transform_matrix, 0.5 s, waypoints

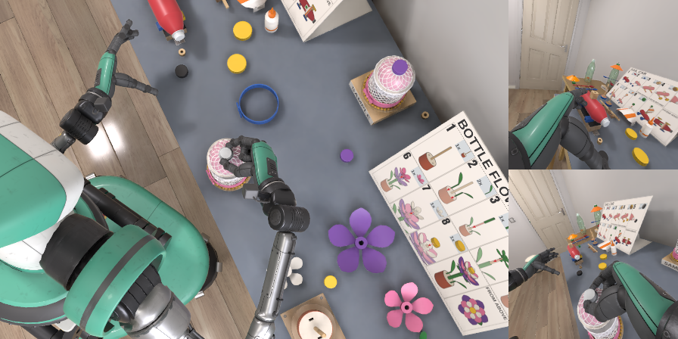R 382 -202 184, -22 75 -62, 96 29 1, 11, tips 15 28 124, 15 63 125, 7 45 64, -10 42 58, -21 41 52. L 461 88 135, 77 -40 -50, -57 -79 -24, 96, tips 14 28 116, 25 -134 107, 4 -113 124, -13 -113 120, -28 -114 95. Base. Camera 200 -396 1370, 15 11 -98, 57 -82 0
right matrix: -0.189 0.957 -0.219 0.382 0.594 0.289 0.750 -0.202 0.782 0.012 -0.624 0.184; gripper: 0.011; thumb: 0.015 0.028 0.124; index: 0.015 0.063 0.125; middle: 0.007 0.045 0.064; ring: -0.010 0.042 0.058; little: -0.021 0.041 0.052
left matrix: 0.293 -0.568 0.769 0.461 -0.467 -0.787 -0.403 0.088 0.835 -0.241 -0.495 0.135; gripper: 0.096; thumb: 0.014 0.028 0.116; index: 0.025 -0.134 0.107; middle: 0.004 -0.113 0.124; ring: -0.013 -0.113 0.120; little: -0.028 -0.114 0.095
base: 0.000 0.000 0.000

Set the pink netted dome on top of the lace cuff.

right matrix: -0.198 0.957 -0.212 0.383 0.591 0.289 0.753 -0.203 0.782 0.024 -0.622 0.164; gripper: 0.000; thumb: 0.016 0.035 0.123; index: 0.016 0.056 0.124; ring: -0.010 0.043 0.057
left thumb: 0.013 0.029 0.115
